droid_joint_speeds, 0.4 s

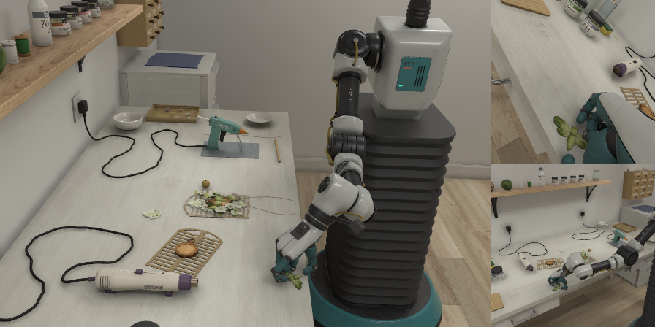R joints 49 5 52 -28 -75 60, 654 -362 -4, 0 0 -100, 50 -86 0, 29, tips 16 17 107, 16 78 107, 6 44 74, -10 40 66, -22 39 59. Torso joints 251. Camera 1586 -466 739, -90 -2 -44, -3 100 3

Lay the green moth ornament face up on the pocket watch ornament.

[0.02, 0.00, -0.03, 0.00, 0.01, 0.00, 0.75, 0.001, 0.015, 0.000, 0.000, -0.013, 0.002, 0.000, 0.000, 0.000, 0.000, 0.000, 0.000, 0.000, 0.000, 0.000, 0.000]
